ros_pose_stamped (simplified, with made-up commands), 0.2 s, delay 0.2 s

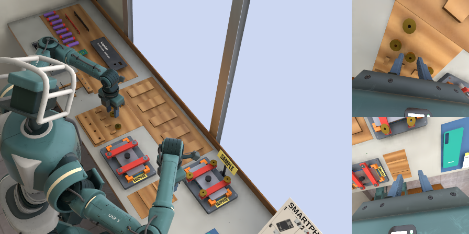R 353 -311 173, 0 -1 -100, -1 -100 1, 40. L 394 201 15, 1 0 -100, 28 -96 0, 36. Base. Camera -154 -991 1545, 39 51 -77, 84 -55 5
right_pose: {position: {x: 0.3530, y: -0.3110, z: 0.1728}, orientation: {x: 1.000, y: -0.006, z: 0.001, w: 0.003}}
right_gripper: {position: 0.0404}
left_pose: {position: {x: 0.3937, y: 0.2014, z: 0.0149}, orientation: {x: 0.990, y: 0.141, z: 0.003, w: 0.001}}
left_gripper: {position: 0.0359}
base: {forward: 0.0000, left: 0.0000, turn_left: 0.000}

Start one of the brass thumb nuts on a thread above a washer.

right_pose: {position: {x: 0.3529, y: -0.3110, z: 0.1731}, orientation: {x: 1.000, y: -0.006, z: 0.001, w: 0.003}}
left_pose: {position: {x: 0.3939, y: 0.2017, z: 0.0046}, orientation: {x: 0.990, y: 0.141, z: 0.003, w: 0.001}}
